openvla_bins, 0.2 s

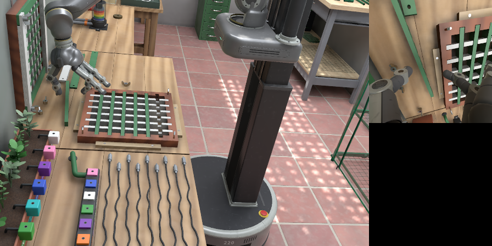R -417 -123 1484, 3 85 52, 99 3 -10, 74, tips 0 -57 176, 30 125 157, 0 40 171, -30 125 157. Base. Camera 1600, 13 -83 -54

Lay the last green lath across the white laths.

126 127 129 130 120 126 94 128 132 128 128 128 128 128 122 125 128 128 128 128 128 128
